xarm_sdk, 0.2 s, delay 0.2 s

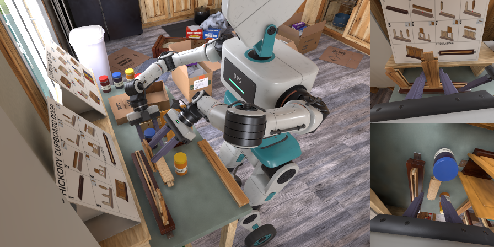R 470 -90 902, -4 56 -83, -100 -8 0, 56. L 507 44 1019, 80 4 -60, 11 -99 8, 45. Base. Camera 594 627 1705, -26 -68 -69, -92 39 -4
right.set_servo_cartesian([469.6, -90.2, 901.9, -179.9, 33.9, -85.5])
right.set_gripper_position(369)
left.set_servo_cartesian([506.7, 43.5, 1018.9, 172.1, -52.8, 12.5])
left.set_gripper_position(296)
base.move(0.0, 0.0, 0.0)

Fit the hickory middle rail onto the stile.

right.set_servo_cartesian([469.6, -90.2, 901.9, -179.9, 34.0, -85.5])
left.set_servo_cartesian([527.6, 40.5, 976.2, 179.3, -57.4, 1.9])
left.set_gripper_position(217)
